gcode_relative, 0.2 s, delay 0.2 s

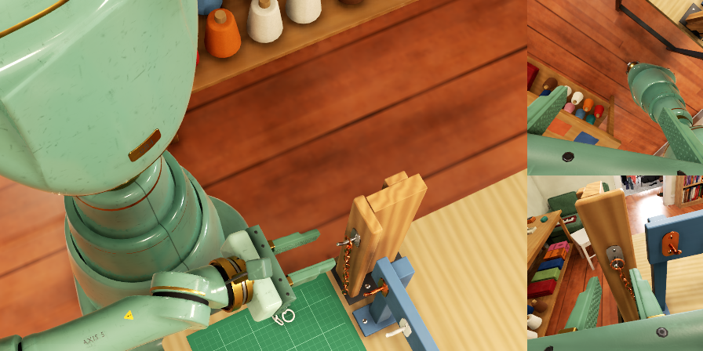R 438 46 243, 32 88 -34, 94 -35 -2, 35. L 291 421 422, 0 0 -100, 0 -100 0, 110. Base. Camera 629 -251 1306, -28 28 -92, 72 69 -1

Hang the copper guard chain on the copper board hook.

T1 G91 G1 X4.9 Y10.6 Z-4.1 A-0.1 B-0.1 C0.1 S27.4
